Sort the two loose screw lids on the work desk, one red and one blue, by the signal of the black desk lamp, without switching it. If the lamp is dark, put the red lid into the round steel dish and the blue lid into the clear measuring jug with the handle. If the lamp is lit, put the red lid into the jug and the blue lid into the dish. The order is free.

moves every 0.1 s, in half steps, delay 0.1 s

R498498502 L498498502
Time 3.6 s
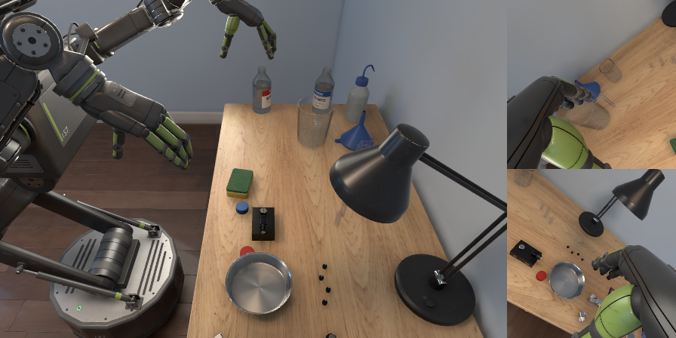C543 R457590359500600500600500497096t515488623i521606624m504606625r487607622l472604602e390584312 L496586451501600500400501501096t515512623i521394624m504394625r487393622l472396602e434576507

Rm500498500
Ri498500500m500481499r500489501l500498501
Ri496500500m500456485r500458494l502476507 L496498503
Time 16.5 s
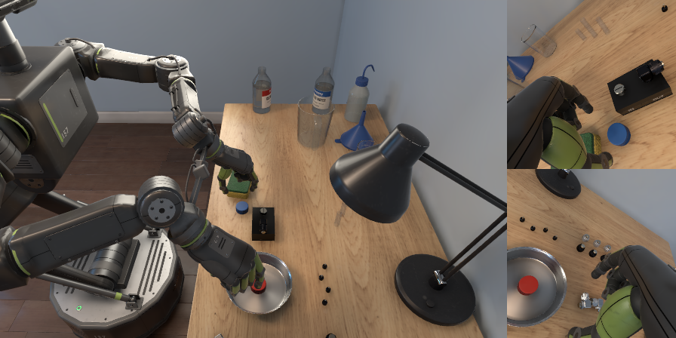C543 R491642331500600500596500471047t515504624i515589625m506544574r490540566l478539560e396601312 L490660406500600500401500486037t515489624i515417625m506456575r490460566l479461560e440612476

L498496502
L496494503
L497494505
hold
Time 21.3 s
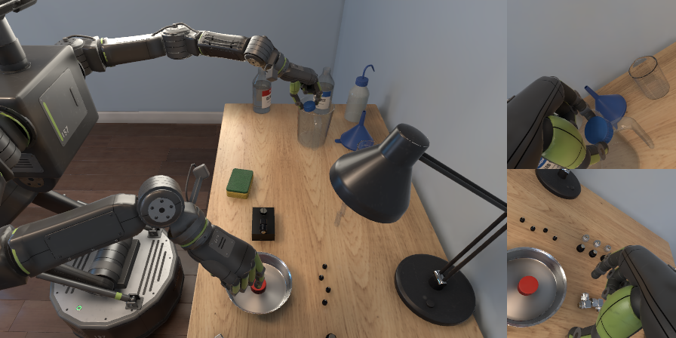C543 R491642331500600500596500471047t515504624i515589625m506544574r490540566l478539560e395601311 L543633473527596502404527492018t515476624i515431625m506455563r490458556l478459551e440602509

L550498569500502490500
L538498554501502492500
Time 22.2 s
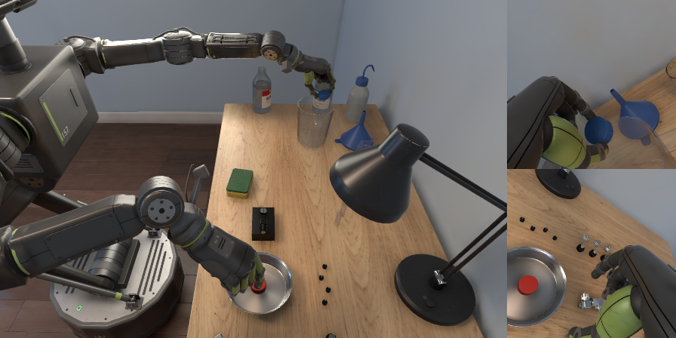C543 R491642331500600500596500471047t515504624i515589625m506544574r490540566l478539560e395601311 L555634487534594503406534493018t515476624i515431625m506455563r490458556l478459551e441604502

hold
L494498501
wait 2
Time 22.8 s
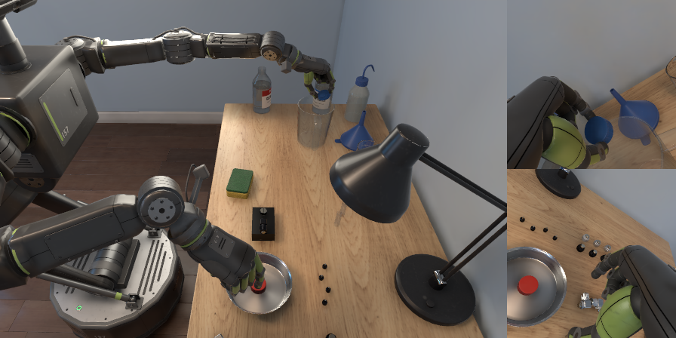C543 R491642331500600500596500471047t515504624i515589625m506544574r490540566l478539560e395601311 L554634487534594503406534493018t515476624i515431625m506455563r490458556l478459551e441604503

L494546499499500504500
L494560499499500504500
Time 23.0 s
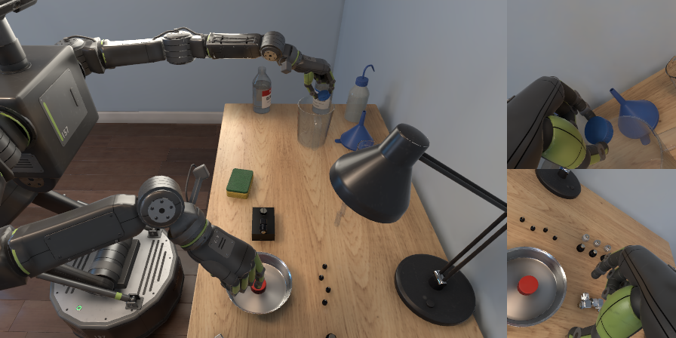C543 R491642331500600500596500471047t515504624i515589625m506544574r490540566l478539560e395601311 L554635487533594502406533493018t515476624i515431625m506455563r490458556l478459551e441605503

L496560501
L496558501
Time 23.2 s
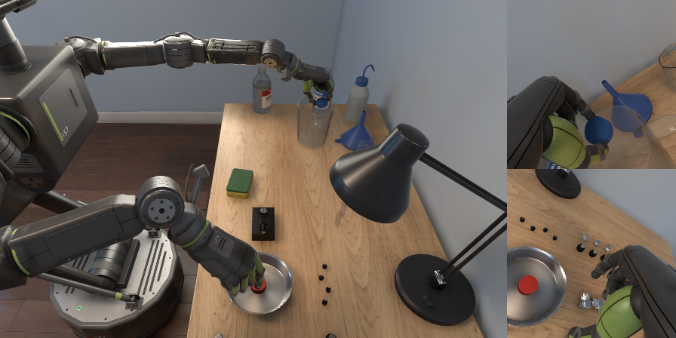C543 R491642331500600500596500471047t515504624i515589625m506544574r490540566l478539560e395601311 L554642487531595502405531493018t515476624i515431625m506455563r490458556l478459551e441608503

L496554503
L496546503
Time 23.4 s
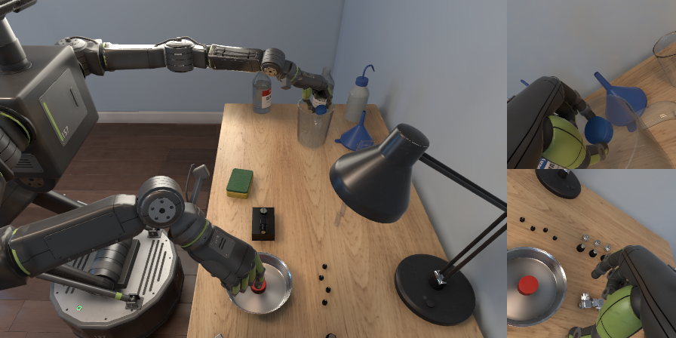C543 R491642331500600500596500471047t515504624i515589625m506544574r490540566l478539560e395601311 L554649487531595502405531493018t515476624i515431625m506455563r490458556l478459551e441611502

L496538503
L496534501
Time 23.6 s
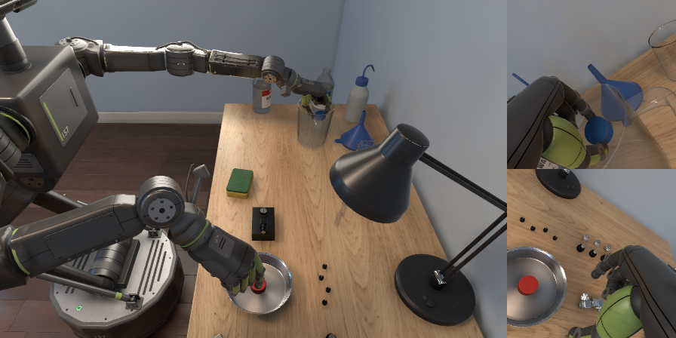C543 R491642331500600500596500471047t515504624i515589625m506544574r490540566l478539560e395601311 L554654487531595502405531493018t515476624i515431625m506455563r490458556l478459551e441614501

L496530501t500489498i501510498
L496518501t500496499i500503499
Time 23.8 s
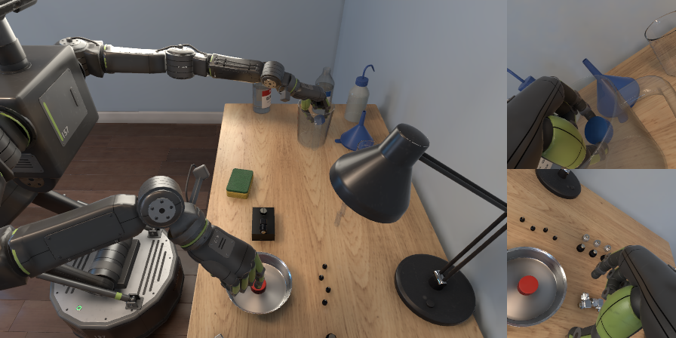C543 R491642331500600500596500471047t515504624i515589625m506544574r490540566l478539560e395601311 L554658487531595502405531493018t515476624i515431625m506455563r490458556l478459551e441616500

Lt500501500i500499500
Lt500503500i500497500
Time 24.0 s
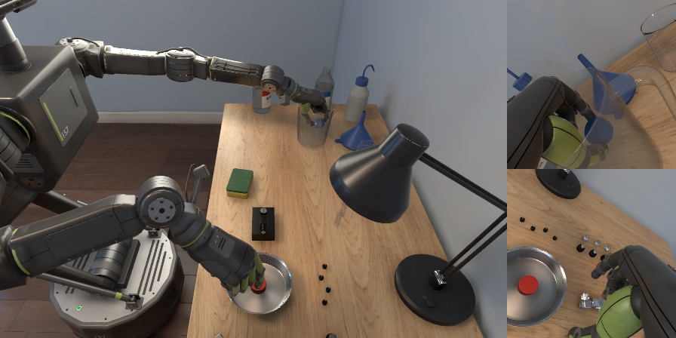C543 R491642331500600500596500471047t515504624i515589625m506544574r490540566l478539560e395601311 L554661487531595502405531493018t515476624i514431625m506455563r490458556l478459551e441617499

Lt500505500i500496500
hold
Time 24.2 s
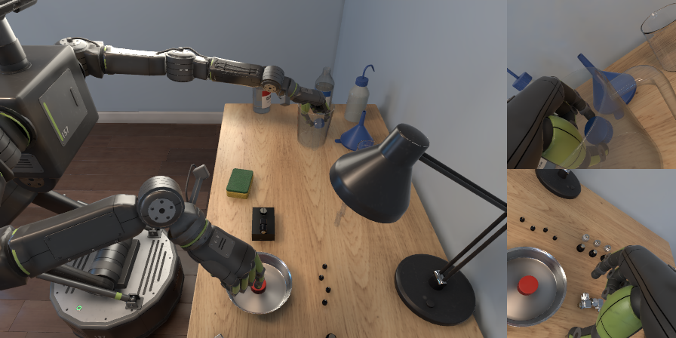C543 R491642331500600500596500471047t515504624i515589625m506544574r490540566l478539560e395601311 L554661487531595502405531493021t515478624i514429625m506455563r490458556l478459551e441617499

Lm500501503r500501502l500501501
Lm500500506r500501504l501503503
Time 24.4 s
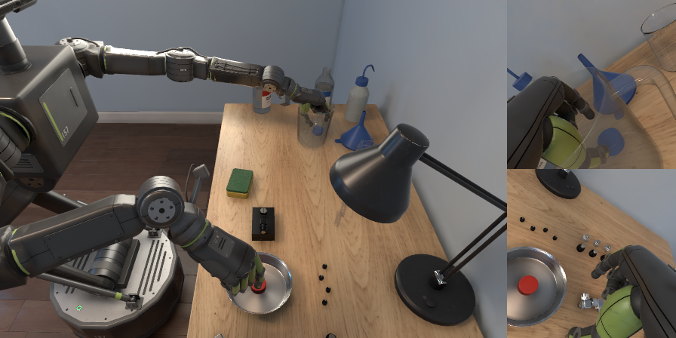C543 R491642331500600500596500471047t515504624i515589625m506544574r490540566l478539560e395601311 L554661487531595502405531493025t515480624i514427625m506455563r490458556l478459551e441617499

Li501499500m500500506l501502505
Lm500500506r500501506l501501503
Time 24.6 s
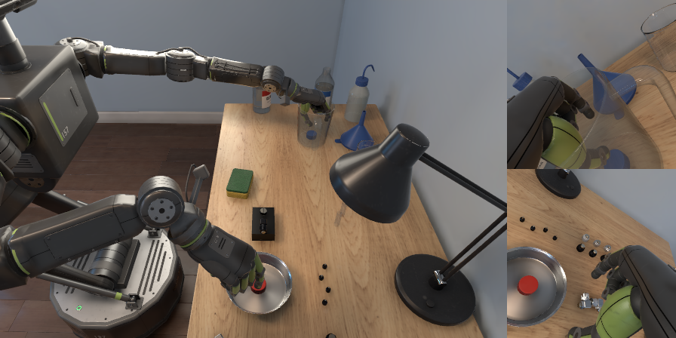C543 R491642331500600500596500471047t515504624i515589625m506544574r490540566l478539560e395601311 L554661487531595502405531493025t515481624i514426625m506456566r490459558l478460552e441617499

Lm500501505r500501505l500500502
Lr500501504l500500502
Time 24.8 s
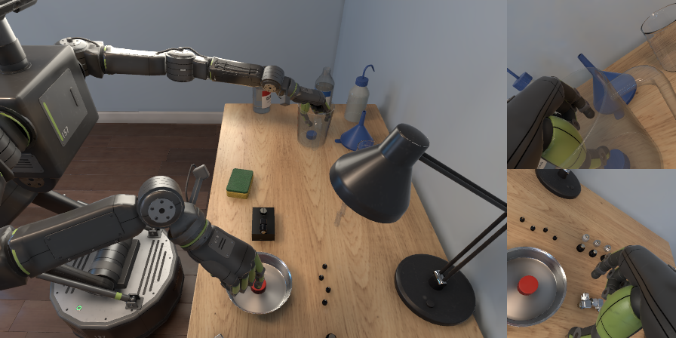C543 R491642331500600500596500471047t515504624i515589625m506544574r490540566l478539560e395601311 L554661487531595502405531493026t515481624i515426625m506456569r490459561l479461555e441617499

hold
Lr500500501
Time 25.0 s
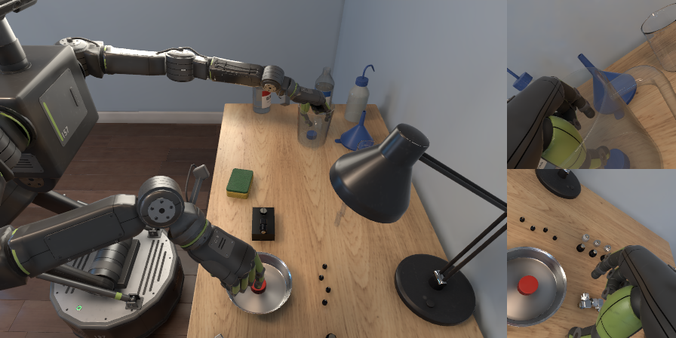C543 R491642331500600500596500471047t515504624i515589625m506544574r490540566l478539560e395601311 L554661487531595502405531493026t515481624i515425625m506457573r490460564l478461556e441617499

L494480503l501500502
L494446503
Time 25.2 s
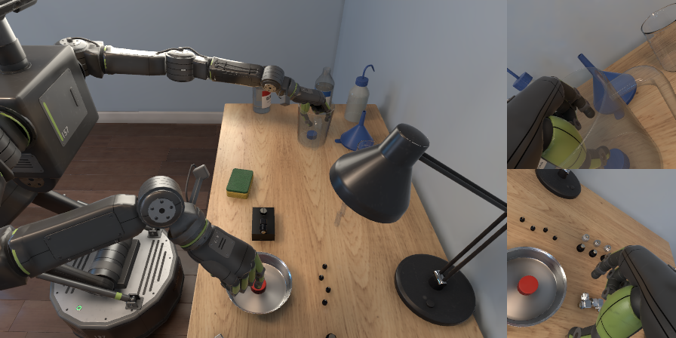C543 R491642331500600500596500471047t515504624i515589625m506544574r490540566l478539560e395601311 L554660487531595502405531493026t515481624i515425625m506457573r490460565l478461557e441617499

L496414503m500500501
Re500500502 L496400499r500500501l500500501e504446499
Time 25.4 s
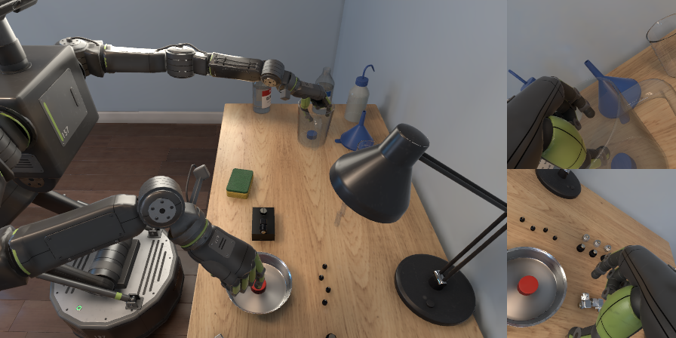C543 R492642331500600500596500471047t515504624i515589625m506544574r490540566l478539560e395601311 L554653487531595502405531493026t515481624i515425625m506457573r490460565l479461558e441615502

L488398502t501512500i500488500
L474400504t501514500i500486500
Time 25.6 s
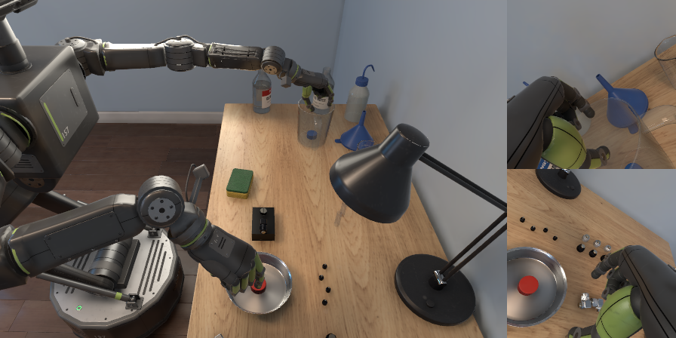C543 R491642331500600500596500471047t515504624i515589625m506544574r490540566l478539560e395601311 L554643487531595502405531493026t515482624i515425625m506457574r490460566l479461559e441610502

L456414503
L436434503t500506500
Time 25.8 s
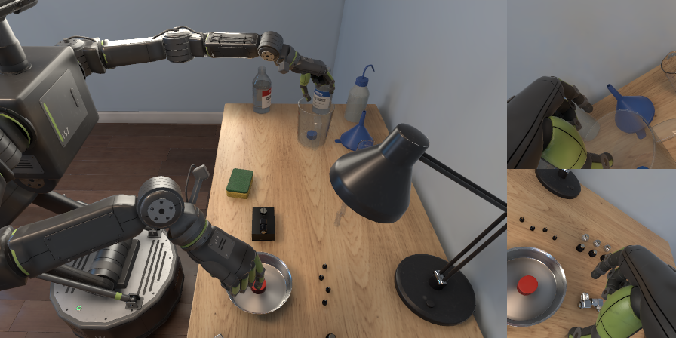C543 R491642331500600500596500471047t515504624i515589625m506544574r490540566l478539560e395601311 L551632487532595502405532493042t515492625i515414625m506457574r490460566l479461559e440604507

L424450505i500498500
L422456505500502502500e468478574
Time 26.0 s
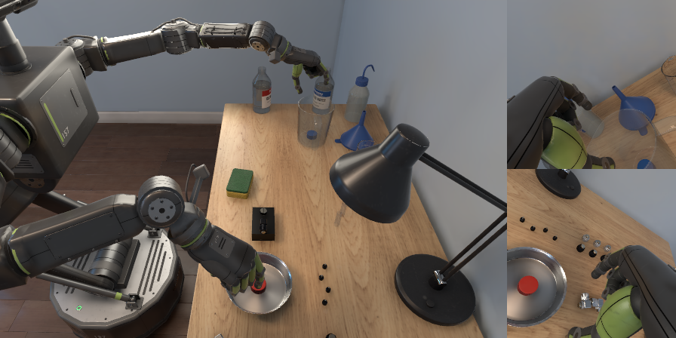C543 R491642331500600500596500471047t515504624i515589625m506544574r490540566l478539560e395601312 L544626487532595502406532493046t515495625i515412625m506457574r490460566l479461559e438602516

L428458504
L441466502
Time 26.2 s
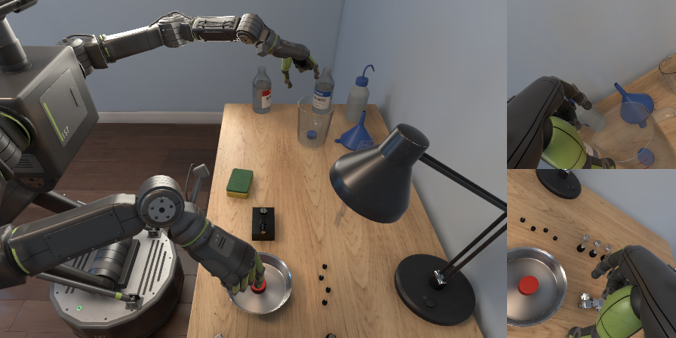C543 R491642331500600500596500471047t515504624i515589625m506544574r490540566l478539560e395601312 L536621488532595502405532493047t515496625i515411625m506457574r490460566l479461559e434599525

L460478503
L482490501
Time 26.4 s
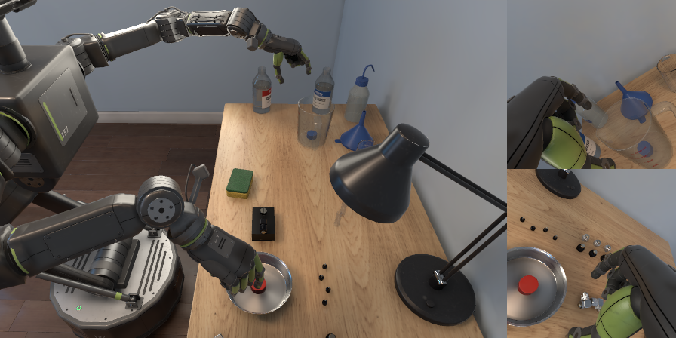C543 R491642331500600500596500471047t515504624i515589625m506544574r490540566l478539560e395601311 L530618488532595502405532493047t515496625i515411625m506457574r490460566l479461559e432598530

hold
hold
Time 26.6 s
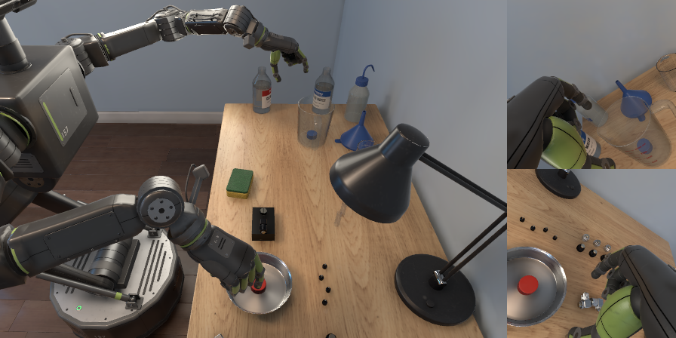C543 R491642331500600500596500471047t515504624i515589625m506544574r490540566l478539560e395601312 L529617488531595502405532493047t515496625i515411625m506457574r490460566l479461559e431597531

hold
L496498503
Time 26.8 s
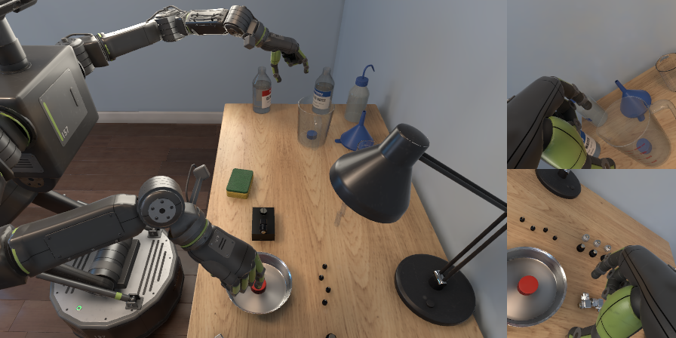C543 R492642331500600500596500471047t515504624i515589625m506544574r490540566l478539560e395601312 L529618488531595502405531494047t515496625i515411625m506457574r490460566l479461559e431597531

hold
hold
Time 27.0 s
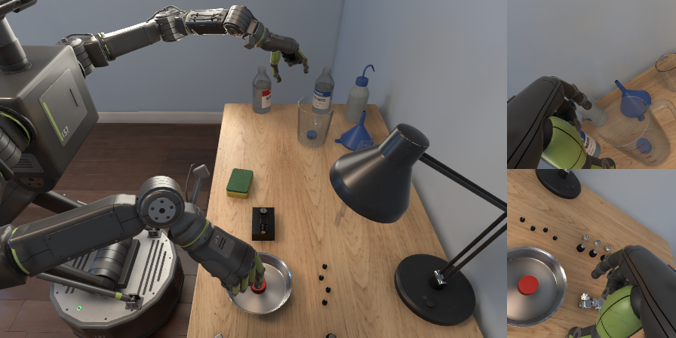C543 R491642331500600500596500471047t515504624i515589625m506544574r490540566l478539560e395601312 L529618488531595502405531494047t515496625i515411625m506457574r490460566l479461559e431597531

hold
hold
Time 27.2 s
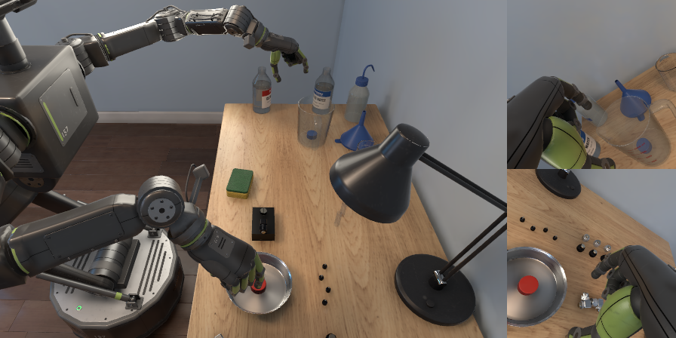C543 R491642331500600500596500471047t515504624i515589625m506544574r490540566l478539560e395601311 L529618488531595502405531494047t515496625i515411625m506457574r490460566l479461559e431597531

hold
hold
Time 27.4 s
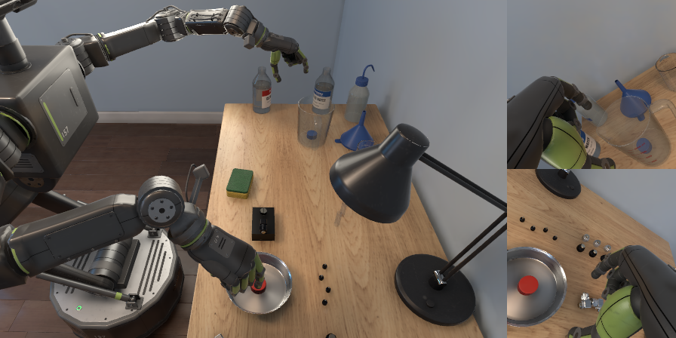C543 R491642331500600500596500471047t515504624i515589625m506544574r490540566l478539560e395601311 L529618488531595502405531494047t515496625i515411625m506457574r490460566l479461559e431597531

hold
hold
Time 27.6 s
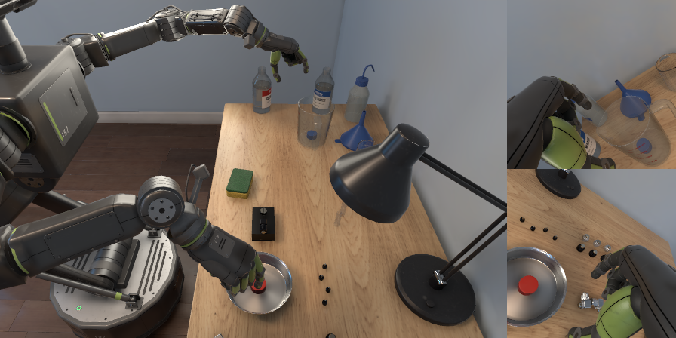C543 R491642331500600500596500471047t515504624i515589625m506544574r490540566l478539560e395601311 L529618488531595502405531494047t515496625i515411625m506457574r490460566l479461559e431597531

hold
hold
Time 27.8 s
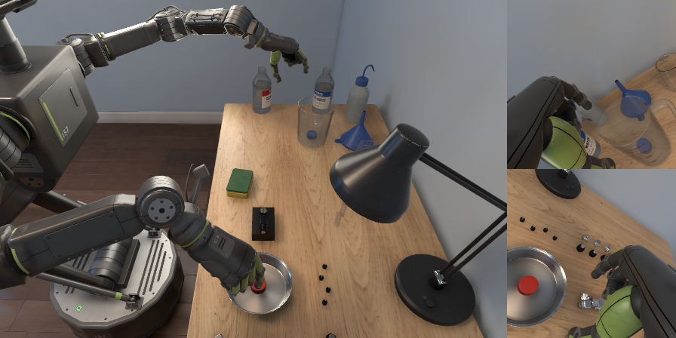C543 R491642331500600500596500471047t515504624i515589625m506544574r490540566l478539560e395601311 L529618488531595502405531494047t515496625i515411625m506457574r490460566l479461559e431597531

done
